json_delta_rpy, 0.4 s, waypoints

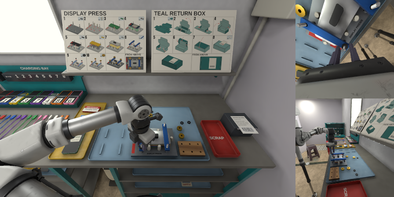R 542 27 79, 0 0 -100, -71 -71 0, 28. Base. Head 0 38. Camera 256 0 562, 79 0 -62, 0 -100 0

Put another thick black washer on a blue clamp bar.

{"arm": {"position": {"x": 22.2, "y": -27.2, "z": 32.6}, "rotation": {"roll": 0.0, "pitch": -0.1, "yaw": -3.4}}, "base": {"forward": -0.1, "left": 0.1, "turn_left": 0.0}}
